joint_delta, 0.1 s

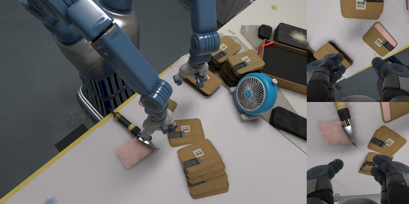R joints -11 50 -11 84 -23 39 -57, 594 -154 935, 19 -3 -98, 24 97 1, 58, tips 0 -41 116, 15 39 118, -15 39 118. L joints -10 47 -1 91 -26 49 87, 523 90 941, 0 0 -100, -52 -86 0, 56, tips 0 40 116, 15 -38 117, -15 -38 117. Torso joints 201. Camera 705 -346 1626, -27 34 -90, 69 72 6

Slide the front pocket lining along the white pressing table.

R464551474458500476572489t500509498i500493498m500493498 L494511512517481483460488t500491498i500508499m500508499
